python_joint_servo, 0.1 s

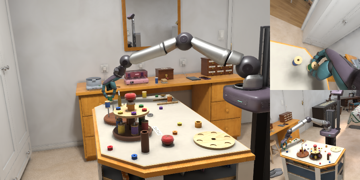R joints 37 67 21 42 -25 37 8, 735 -363 67, -1 0 -100, 89 -46 -1, 22, tips 15 29 124, 24 65 125, 7 66 125, -10 40 61, -21 40 55. Torso joints 663. Base. Camera 854 1082 432, -18 -96 -23, -98 20 -5
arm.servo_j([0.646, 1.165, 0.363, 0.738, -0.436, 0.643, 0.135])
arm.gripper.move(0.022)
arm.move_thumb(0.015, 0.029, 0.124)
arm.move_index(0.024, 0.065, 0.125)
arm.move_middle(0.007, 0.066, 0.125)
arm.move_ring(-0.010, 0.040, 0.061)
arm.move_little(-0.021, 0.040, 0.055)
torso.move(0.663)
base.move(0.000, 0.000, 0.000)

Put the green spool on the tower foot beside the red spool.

arm.servo_j([0.660, 1.080, 0.442, 0.829, -0.416, 0.657, 0.015])
arm.gripper.move(0.007)
arm.move_thumb(0.017, 0.041, 0.121)
arm.move_index(0.023, 0.060, 0.123)
arm.move_middle(0.006, 0.059, 0.122)
arm.move_ring(-0.010, 0.040, 0.060)
arm.move_little(-0.021, 0.041, 0.054)
